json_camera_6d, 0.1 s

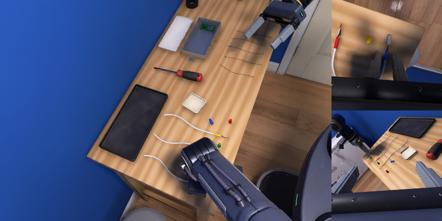R 287 -216 774, -67 73 13, -36 -47 81, 110. L 101 211 757, 11 49 86, -23 86 -46, 20. Camera 811, -11 -49 -86
{"right": {"position": [0.287, -0.216, 0.774], "rotation": [-0.653, -0.490, -0.578, -0.360, -0.471, 0.806], "gripper": 0.110}, "left": {"position": [0.101, 0.211, 0.757], "rotation": [0.967, 0.146, -0.206, -0.228, 0.858, -0.460], "gripper": 0.020}}

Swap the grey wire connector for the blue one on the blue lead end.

{"right": {"position": [0.287, -0.216, 0.774], "rotation": [-0.652, -0.489, -0.579, -0.360, -0.472, 0.805], "gripper": 0.110}, "left": {"position": [0.099, 0.213, 0.761], "rotation": [0.964, 0.157, -0.213, -0.241, 0.856, -0.458], "gripper": 0.020}}
